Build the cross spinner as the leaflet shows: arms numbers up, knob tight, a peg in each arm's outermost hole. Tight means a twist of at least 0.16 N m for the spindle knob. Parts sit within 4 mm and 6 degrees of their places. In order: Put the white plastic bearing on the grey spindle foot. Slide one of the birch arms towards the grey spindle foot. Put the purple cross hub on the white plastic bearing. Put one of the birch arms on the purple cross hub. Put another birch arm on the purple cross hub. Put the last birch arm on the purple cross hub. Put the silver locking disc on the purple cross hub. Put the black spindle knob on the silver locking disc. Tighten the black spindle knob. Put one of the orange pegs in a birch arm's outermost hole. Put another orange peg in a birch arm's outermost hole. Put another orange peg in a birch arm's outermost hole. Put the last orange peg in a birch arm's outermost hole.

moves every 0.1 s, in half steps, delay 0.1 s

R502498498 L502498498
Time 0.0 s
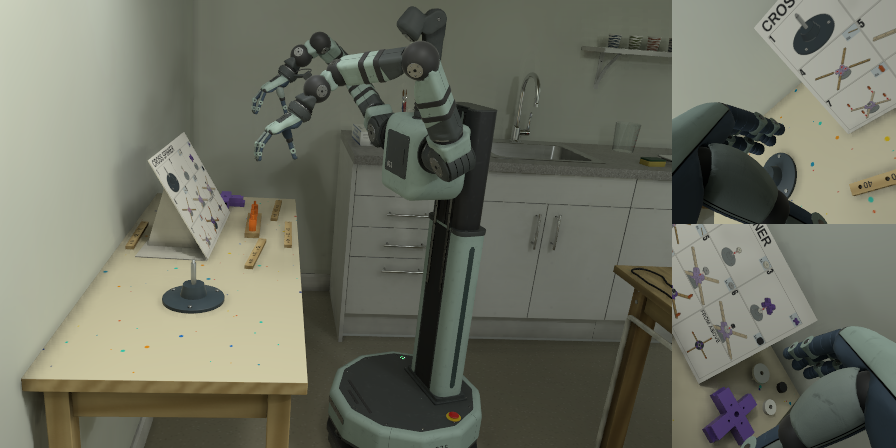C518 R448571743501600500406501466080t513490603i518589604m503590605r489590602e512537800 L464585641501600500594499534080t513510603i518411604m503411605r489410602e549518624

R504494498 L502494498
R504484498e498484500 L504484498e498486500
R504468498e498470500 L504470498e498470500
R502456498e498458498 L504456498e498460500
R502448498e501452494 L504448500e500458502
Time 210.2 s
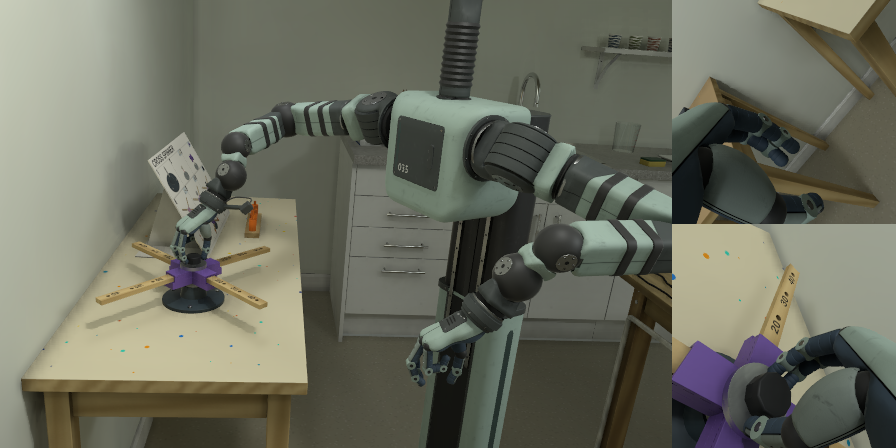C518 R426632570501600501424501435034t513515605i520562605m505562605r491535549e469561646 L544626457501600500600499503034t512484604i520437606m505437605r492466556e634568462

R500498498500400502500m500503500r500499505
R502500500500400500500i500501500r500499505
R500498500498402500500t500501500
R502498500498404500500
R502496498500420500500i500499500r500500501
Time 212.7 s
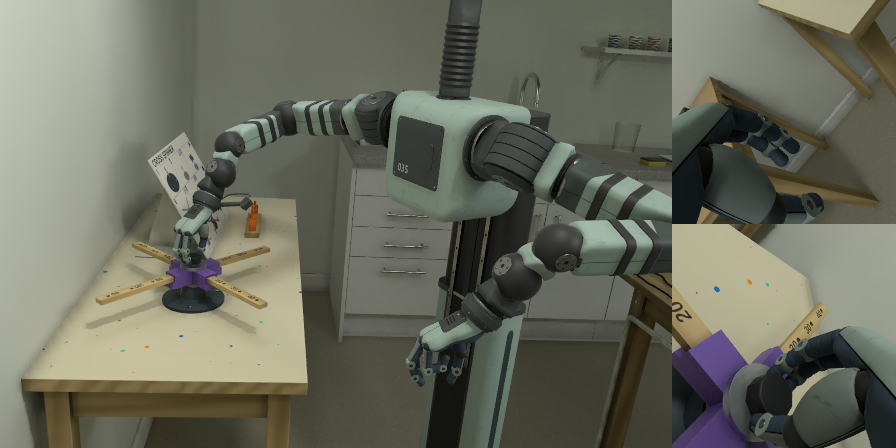C518 R426632570500600500436501423025t511520604i520558605m505558604r491534551e470561648 L544626457501600500600499503034t512484604i520437606m505437605r492466556e634568461

R502498498500592500500t504509498i499496499r500501498e474524463
R502498498500578500500i499494499m500498499r500501498
R500498498500560500500t504513497i499492498m500496499
R500496498502538502500t505518496i499490498m500493498r500501498
Rt505520494i499490497
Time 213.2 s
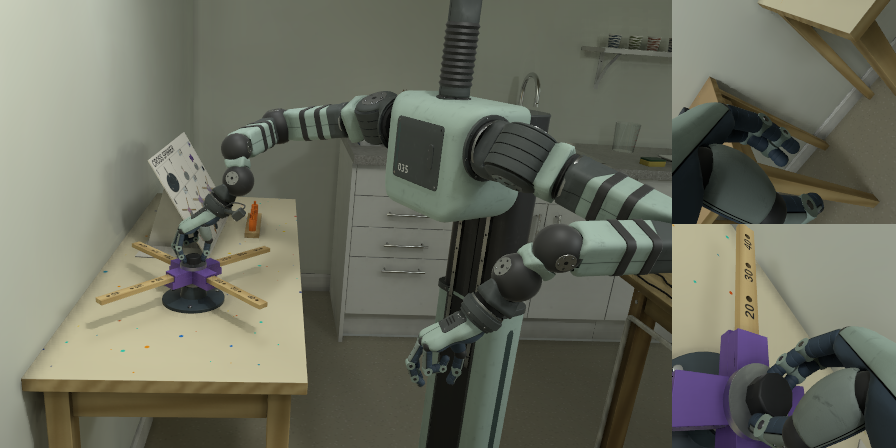C518 R426632570501600499401501483026t512519604i520558605m505558604r491535548e465565638 L544626457501600500600499503034t512484604i520437606m505437605r492466556e634568461

Rt505522494i498488497m499491497r500501499
R500496498500500500500t505521494
Rt505519495i498489497m500493497r500501500
Rt502509498i500495499m500497499
R498494498t499500500i501500500m501500500r500499500
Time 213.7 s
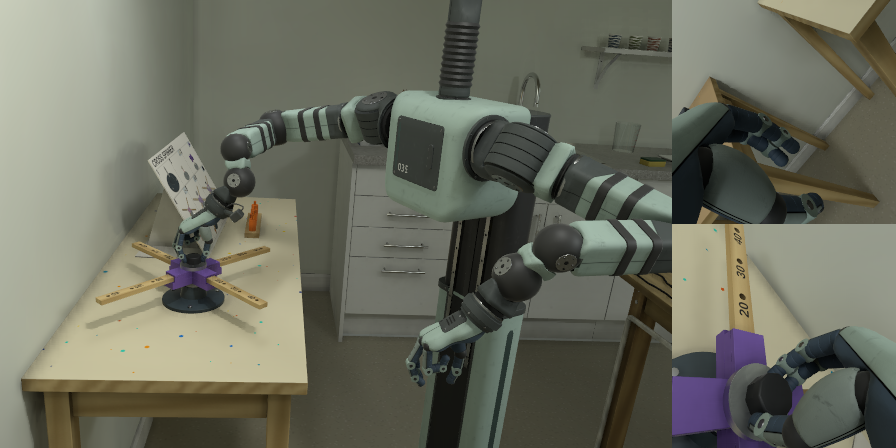C518 R426632570500600500401500487025t512520604i519558605m505557604r491536547e463565636 L544626457501600500600499503034t512484604i520437606m505437605r492466556e634568461

R498494498502482500500t500499500i500501500m500501500r500499500
R500496498502458500500i500501500
R502498500500434500500t501501500i500502500m500501500
R502498500500416500500t500500499i500502500m500502500
R500496502500404502500t500496500i500505500m501506500r500500501
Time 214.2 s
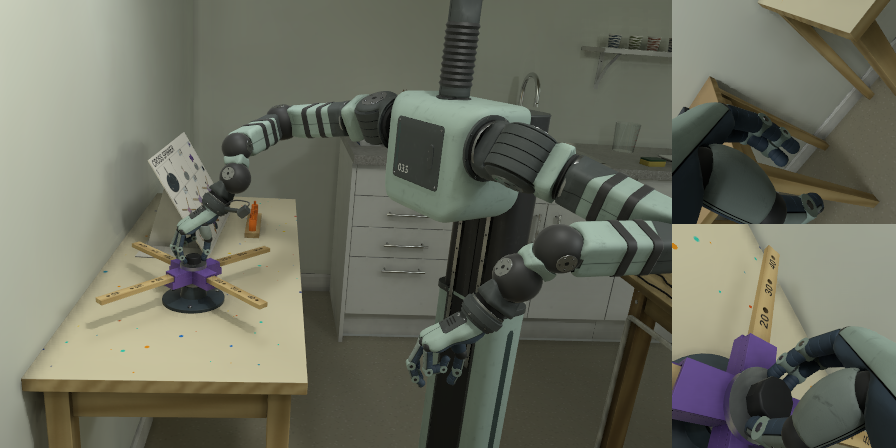C518 R426632569501600501412501452031t512516605i520560605m505559605r491535547e467563643 L544626457501600500600499503034t512484604i520437606m505437605r492466556e634568461

R498498500500400502500i500505500m501507500r500499504e510492515
R500500500500400500500t500496500m500505500
R502500500500400498500t500499500i500502500r500499505
R500498500498402500500r500499505e467508452
R502498500500404500500
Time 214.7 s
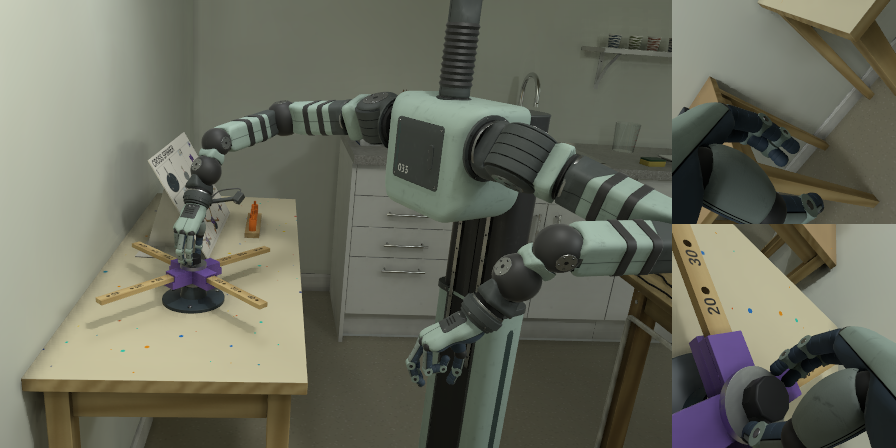C518 R425631569500600501485501401041t512512604i520565605m505566605r491534552e468560644 L544626457501600500600499503034t512484604i520437606m505437605r492466556e634568461

R504498500500416500500
R502496498500438500500
R504498498500462500500t501500500
hold
R502498502
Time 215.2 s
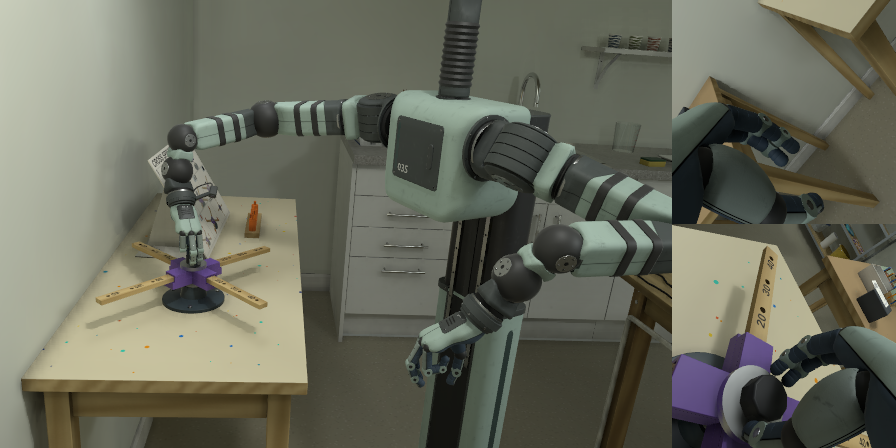C518 R425631569500600500543500409040t512513604i520565605m505566605r491533555e458559628 L544627457501600500600499503034t512484604i520437606m505437605r492466556e634568462

hold
hold
R502500502t500504500i500496500m500497500
R504502504t500505500i500495500m500496500
hold
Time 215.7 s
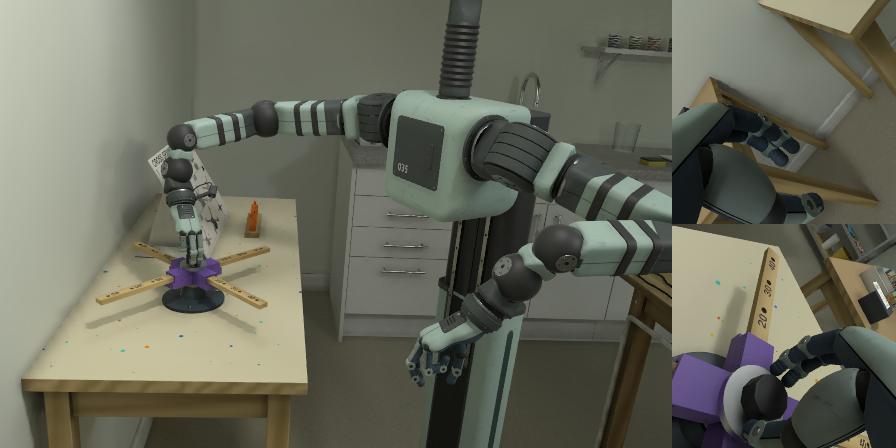C518 R425631569500600500542500409039t513513604i520565605m505566605r491533555e458559628 L544626457501600500600499503034t512484604i520437606m505437605r492466556e634568462

Rt500504500i500495500m500496500
R502498502500516500500t500504500m500496500
R502500502500540500500t500499500m500496501
R502500502500564500500t501507499m500499500
R502498502500584500500t502518495i499492498m500494498r500501498
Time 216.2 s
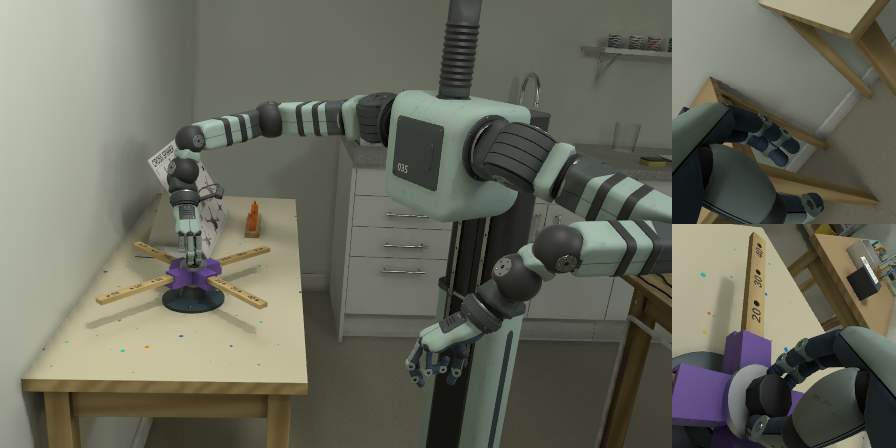C518 R426632570500600501523501403029t512517605i520559605m505559605r491533555e461560633 L544627457501600500600499503034t512484604i520437606m505437605r492466556e634568462

R502496502500594502500t503529490i498487496m500490495r500500497
R502496500498596502500t504525492e537502548
R502496498498598500500i498485496m500489496r500500498
R502496500498598500500t504522493i498486496m500490497r500500498
R502496500498596500500t504519494i498488497m500491497r500500498
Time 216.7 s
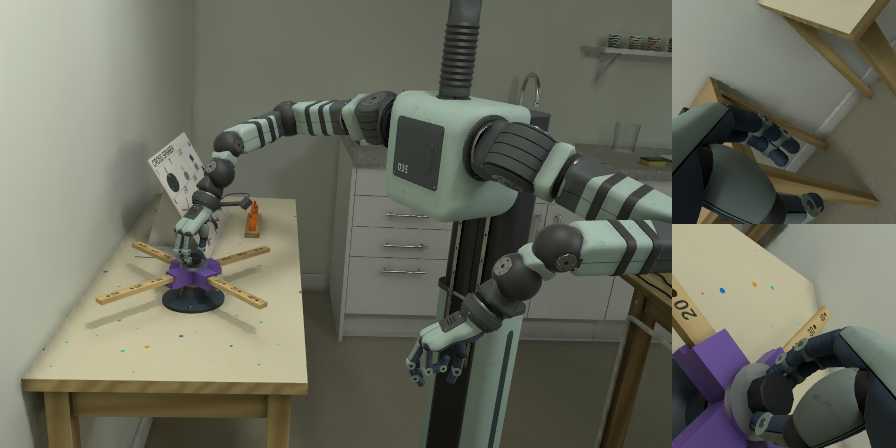C518 R426632570501600501439501421025t511521604i521558605m505558604r491534552e470561648 L544626457501600500600499503034t512484604i520437606m505437605r492466556e634568461

R502498500500594500500t504516496i498491498m500494498r500500498e477522469
R502498500500582500500t504511498i498493499m499496499r500501498
R502496500500564502500t503509499i499494499m499497500r500501498
R500496500502542502500t503507499i499494499m500498500r500501498
Rt503506499i499495499
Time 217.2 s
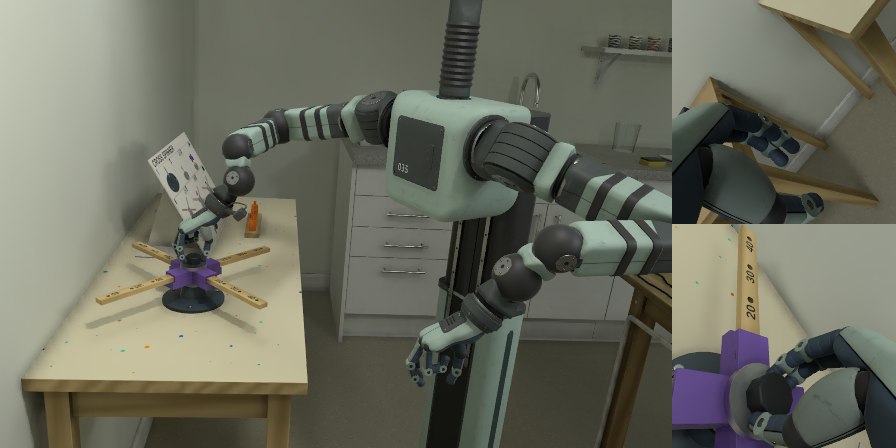C518 R426632570500600499402500481026t512520605i520559606m505558605r491535549e465565639 L544626457501600500600499503034t512484604i520437606m505437605r492466556e634568461

Rt503505499i499496499m500499499r500501500
Rt503504499m500500499r500500501
Rr500500502
Rt501503500i500498500r500500501
R500496500t500501500i500499500m500499500r500500499
R500496500500490500500t499500500i500501500m500500501
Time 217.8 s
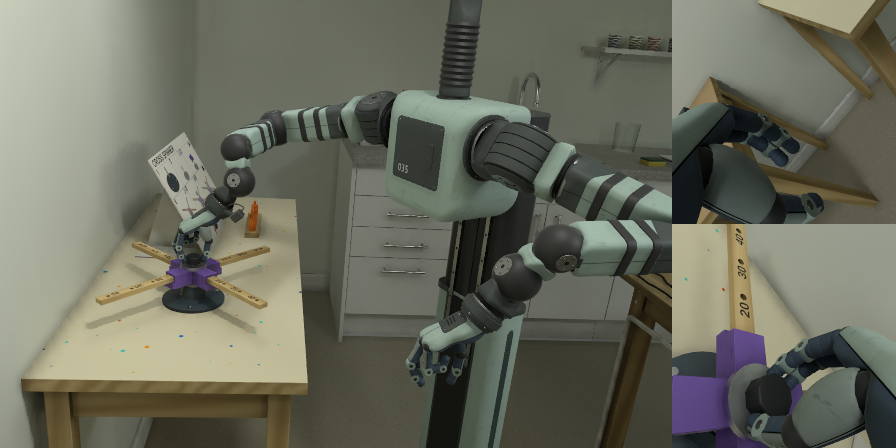C518 R426632570500600500401500485028t513518605i520559606m505559605r491535549e463566636 L544626457501600500600499503034t512484604i520437606m505437605r492466556e634568461

R502498500500466500500t500500499m500501501
R502498502500440500500t501500500i500502500
R502498502500418500500i500502500m500502500
R502498502500406500500t500496500i500505500m500505499
R500500500500402500500t499494500i500506500m500506500r500499503e514494520
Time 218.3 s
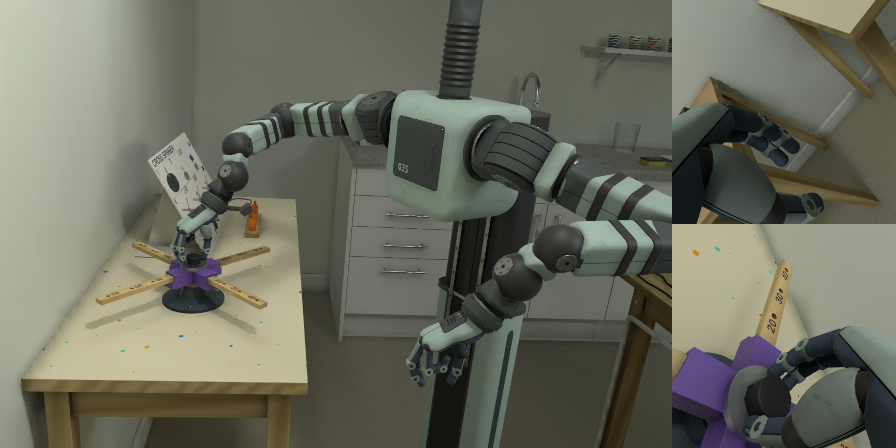C518 R426632570500600501420501440032t513516605i520561606m505561606r491535548e469562645 L544626457501600500600499503034t512484604i520437606m505437605r492466556e634568461

R500500500498402500500t499496500r500499505
R502500500498402500500t500499500i500502500m500502500r500499505
R502498500500402500500r500500504
R502498500500402500500r500500503
R502496500498412500500e456498425
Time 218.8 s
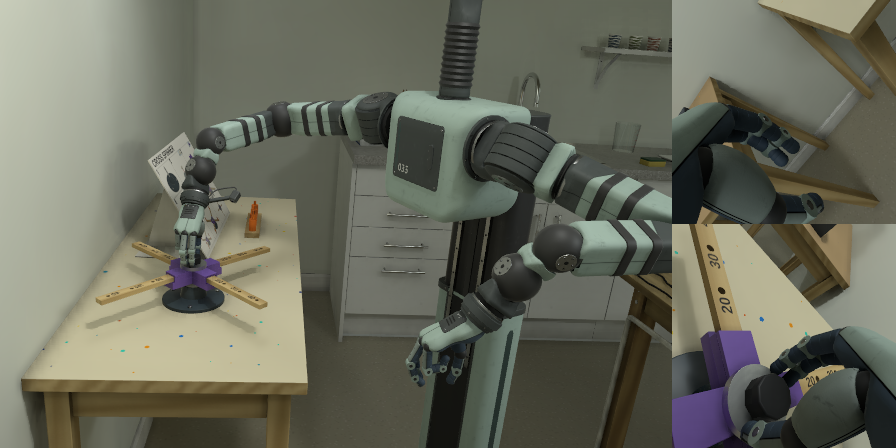C518 R425632570500600501499501400041t513512605i520566606m505566605r491534554e466561643 L544626457501600500600499503034t512484604i520437606m505437605r492466556e634568461

R502496498500434500500
R504498498500458500500
R504498500500480500500
hold
hold
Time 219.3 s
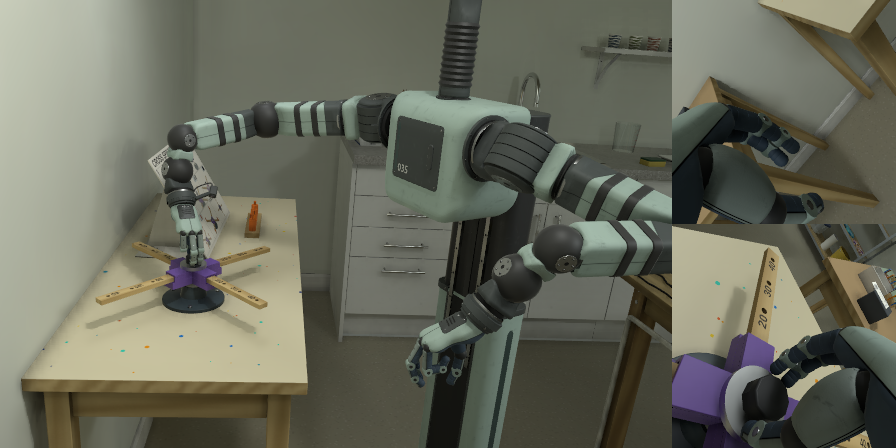C518 R426631569501600500542499409041t513512605i520566606m505566605r491534555e458559628 L544627457501600500600499503034t512484604i520437606m505437605r492466556e634568462

hold
Rt500503500i500496500m500497500
R500500500t500505500i500494500m500495500
R502500502500502502500t500505500i500494500
R502500502500506502500t500505500i500495500m500495500
